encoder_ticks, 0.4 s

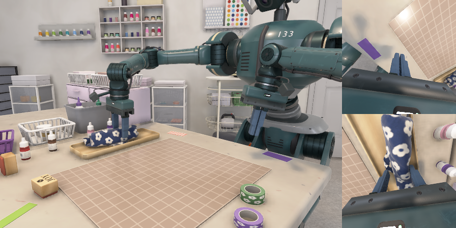R joints 87 57 -98 92 -94 82 -143, 486 -333 41, 0 -5 -100, -1 -100 5, 52. L joints 77 35 -84 139 -107 90 145, 288 64 88, 12 -15 -98, 66 -72 19, 2. Torso joints 276. Base. Camera 889 360 271, -67 -71 -21, -73 68 -1
3036,2695,937,3098,973,2979,417,52,2928,2444,1091,3627,834,3075,3698,2,276,0,0,2048

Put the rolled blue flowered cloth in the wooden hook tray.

3101,2731,972,3130,1035,3048,405,52,2928,2444,1093,3628,834,3076,3699,6,275,0,0,2048
